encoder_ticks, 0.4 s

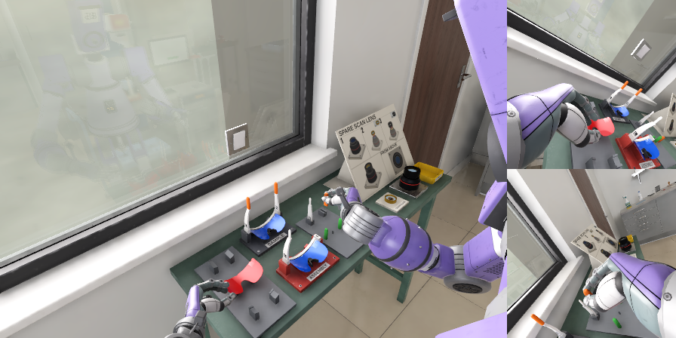R joints 24 22 -23 127 -43 -100 130, 470 -293 206, 87 -18 -46, -19 -98 2, 3, tips 15 38 124, 24 55 126, 5 56 125, -10 42 56. L joints 42 28 -23 76 97 -53 5, 536 82 116, -17 -89 -42, -98 19 0, 16, tips 15 -31 124, 23 -62 125, 6 -62 125, -10 -40 66. Torso joints 509. Base. Camera 137 398 759, 57 -64 -51, -77 -64 -6
2317,2300,1789,3489,1557,905,3526,3,15,38,124,24,55,126,5,56,125,-10,42,56,2526,2369,1781,2909,3149,1447,2102,16,15,-31,124,23,-62,125,6,-62,125,-10,-40,66,509,0,0,2048

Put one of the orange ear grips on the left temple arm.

2378,2111,1695,3393,1378,882,3482,0,17,59,115,21,44,121,5,47,120,-10,42,56,2526,2369,1780,2909,3148,1447,2103,16,15,-31,124,23,-62,125,6,-62,125,-10,-40,66,510,0,0,2048
